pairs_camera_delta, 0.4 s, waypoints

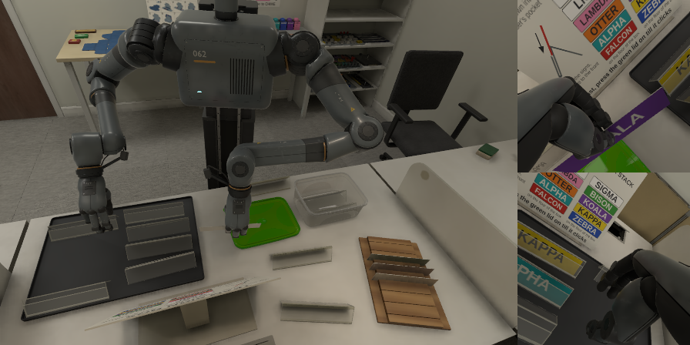R -444 137 818, -5 74 68, 20 67 -71, 42, tips 17 18 123, 26 76 125, 6 76 125, -13 41 67. L -84 163 846, -15 48 87, -7 -88 47, 0, tips 17 -40 123, 24 -53 125, 6 -53 124, -13 -52 121. Base. Camera 814, 7 -73 -68

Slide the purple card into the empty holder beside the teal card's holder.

R: position x=+0 y=+0 z=+0 grip=-1 thumb thumb_x=+0 thumb_y=+0 thumb_z=+1 index index_x=+0 index_y=+0 index_z=+0 middle middle_x=+0 middle_y=+0 middle_z=+0 ring ring_x=+0 ring_y=+0 ring_z=+0 | L: position x=-147 y=-16 z=+13 rotation rx=+4.7 ry=-2.0 rz=-0.8 grip=+1 thumb thumb_x=+1 thumb_y=-10 thumb_z=-4 index index_x=-1 index_y=+7 index_z=-3 middle middle_x=+0 middle_y=+2 middle_z=-1 ring ring_x=+0 ring_y=+2 ring_z=-1
